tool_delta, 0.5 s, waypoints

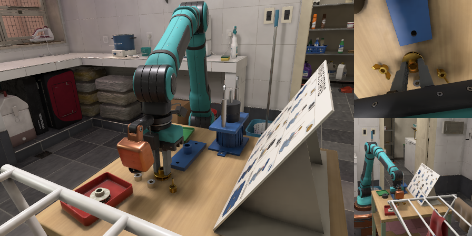R -55 346 534, 0 100 0, 88 0 -48, 20. Camera 1170, -2 36 93, 100 5 0

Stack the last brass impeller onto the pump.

R503502448500500500480
